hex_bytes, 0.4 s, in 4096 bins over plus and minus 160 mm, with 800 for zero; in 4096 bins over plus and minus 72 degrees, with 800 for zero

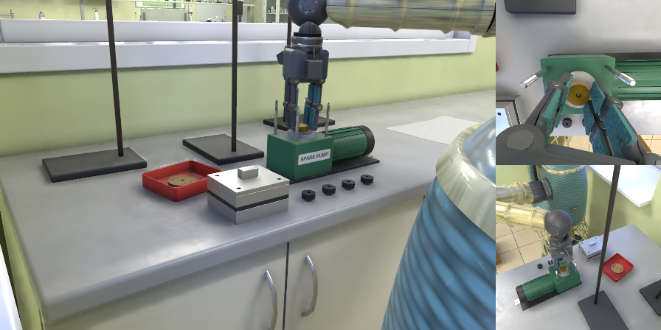R 119 201 891, 0 100 1, 96 0 28, 28. Camera 320, 1 32 95, 100 -2 0

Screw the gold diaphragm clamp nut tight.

8007F9801800803CF8FED
